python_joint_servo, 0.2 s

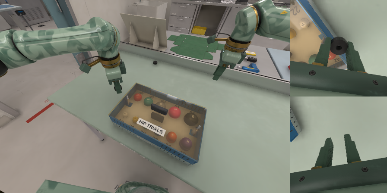R joints 119 36 -105 75 -110 107 -68, 611 -253 162, 0 -1 -100, 94 -33 0, 24. L joints 109 42 -91 108 131 -112 39, 497 175 134, 1 0 -100, 90 44 1, 29. Torso joints 227. Base. Camera 192 11 456, 64 9 -76, 14 -99 0
right.servo_j([2.081, 0.625, -1.838, 1.300, -1.926, 1.868, -1.186])
right.gripper.move(0.024)
left.servo_j([1.901, 0.725, -1.581, 1.884, 2.288, -1.951, 0.678])
left.gripper.move(0.029)
torso.move(0.227)
base.move(0.000, 0.000, 0.000)

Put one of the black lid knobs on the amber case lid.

left.servo_j([1.930, 0.620, -1.593, 1.877, 2.307, -1.929, 0.764])
left.gripper.move(0.000)
